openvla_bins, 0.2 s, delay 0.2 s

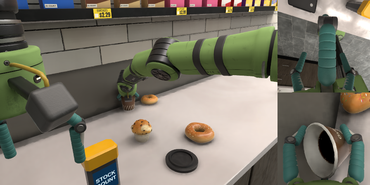R -55 6 948, -4 25 97, 91 41 -7, 81. L -128 98 224, 6 93 35, 15 -36 92, 102. Camera 406, -6 -93 -35

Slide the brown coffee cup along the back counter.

131 124 122 128 126 127 193 128 128 128 128 128 128 255
